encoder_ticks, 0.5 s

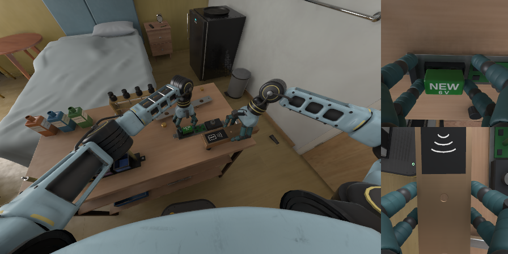R joints 62 75 -71 117 -81 75 -152, 396 -235 98, -7 37 -93, 98 18 0, 52, tips 18 -34 130, 19 33 131, -19 33 131, -19 -34 131. L joints 65 -5 -66 52 -118 97 -27, 502 -42 41, -14 -3 -99, 20 -98 0, 61, tips 19 39 131, 19 -39 131, -19 -31 134, -19 31 134. Torso joints 679. Base. Camera 125 -12 568, 57 -8 -82, -14 -99 0
2753,2896,1243,3376,1130,2905,314,52,18,-34,130,19,33,131,-19,33,131,-19,-34,131,2784,1990,1296,2638,700,3150,1735,61,19,39,131,19,-39,131,-19,-31,134,-19,31,134,679,0,0,2048

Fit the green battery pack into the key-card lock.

2753,2895,1243,3374,1131,2906,313,37,18,-13,125,20,1,120,-18,0,119,-18,-1,121,2774,1983,1287,2615,695,3129,1723,61,19,39,131,19,-39,131,-19,-16,132,-19,16,132,679,0,0,2048
